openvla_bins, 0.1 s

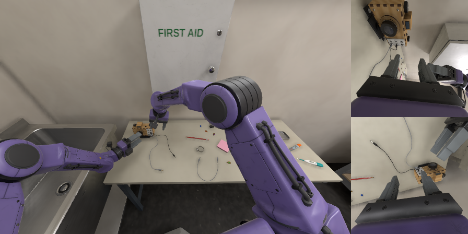R -105 57 682, -20 62 76, -98 -11 -16, 60. L -222 125 705, 57 -45 69, 19 -74 -64, 50. Base. Head -16 41. Camera 686, 0 -76 -65

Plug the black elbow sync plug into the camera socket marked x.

done
